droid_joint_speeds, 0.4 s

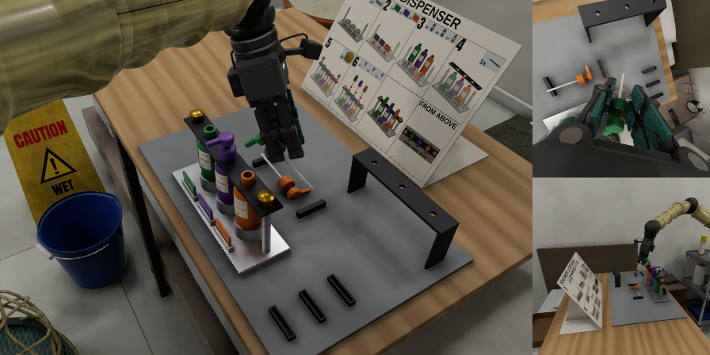R joints 131 30 53 99 -75 -79 -101, 788 -163 197, 20 -26 -95, -38 -91 16, 28. Torso joints 515. Camera 592 -685 653, 22 69 -69, 95 -30 0

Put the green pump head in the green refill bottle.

[-0.15, -0.08, 0.36, -0.27, 0.64, -0.37, -1.03, 1.00, 0.001]
